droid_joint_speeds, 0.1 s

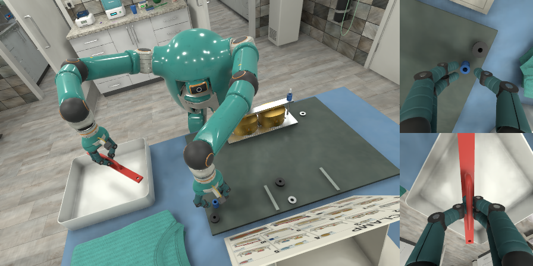R joints 129 64 -95 77 110 -91 62, 587 -235 131, -1 -4 -100, 92 -39 1, 0, tips 0 1 142, 12 1 144, -12 1 144. L joints 120 33 -92 33 -72 90 -28, 681 145 53, -2 2 -100, 60 -80 -3, 27, tips 0 23 146, 12 -22 146, -12 -21 147. Torso joints 399. Base. Camera 1001 268 686, -68 -24 -70, -16 97 -18

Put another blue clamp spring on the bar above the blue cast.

[0.00, 0.00, 0.00, 0.00, 0.00, 0.00, 0.00, 1.00, 0.000, 0.000, 0.000, 0.000, 0.000, 0.000, 0.000, 0.000, 0.000, -0.05, 0.00, 0.00, 0.01, -0.01, -0.05, 0.00, 0.78, 0.000, 0.000, 0.000, 0.000, 0.000, 0.000, 0.000, 0.000, 0.000, 0.000, 0.000, 0.000, 0.00]
